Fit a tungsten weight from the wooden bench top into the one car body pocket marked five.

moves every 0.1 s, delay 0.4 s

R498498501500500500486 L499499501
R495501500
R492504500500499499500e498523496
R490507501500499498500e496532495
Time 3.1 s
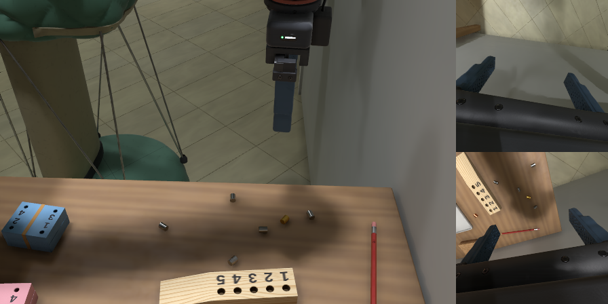C540 R511590380500600500516500599110e385538371 L520568525500600500516500599110e546532647

R490508501500499498500e495518498
R490507500499499498476e494500501
R487514500499498497500e487483504
R483523499499496496500e483470508
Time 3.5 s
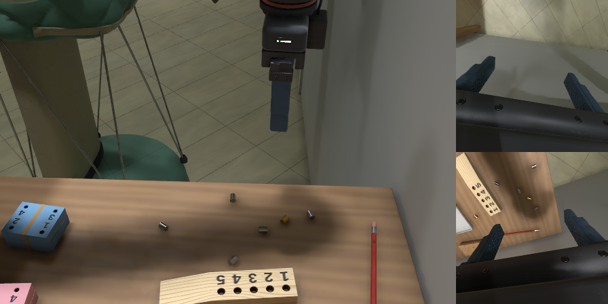C540 R509592380502600500515499599096e383547370 L520568525500600500516500599110e546533647

R481532496499495495477
R484539492500495494500
R490541488500495493477
R496542486500495493500
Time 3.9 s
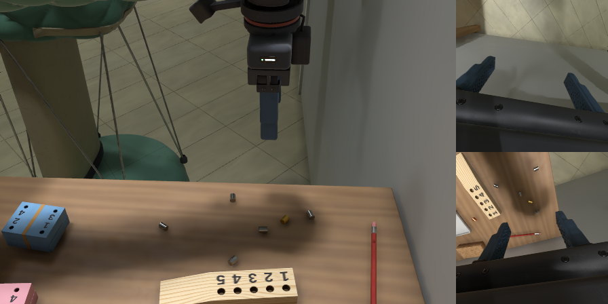C540 R504600379506600499511500599062e376537372 L520568526500600500516500599110e546532647

R501542487499495493500
R504535490499496494500
R503527493499497496500
R501519496499498497500
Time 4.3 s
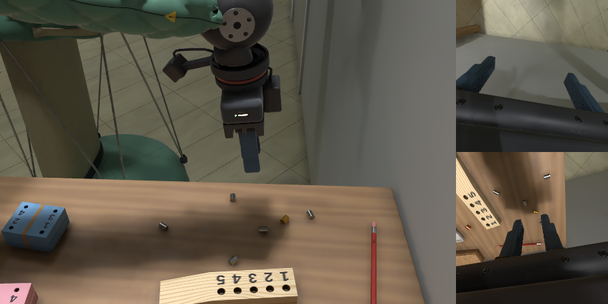C540 R501616374514599500504499600028e370531375 L520568525500600500516500599110e546533647

R500510499
R499503500
R499499500500500499500
R499498501
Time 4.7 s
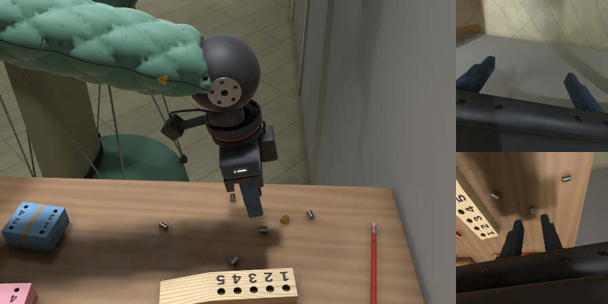C540 R502629370521598500500500600028e371534374 L520568525500600500516500599110e546533647

hold
R500501502500499500500
R500507502500498500500
R500514502500498500500
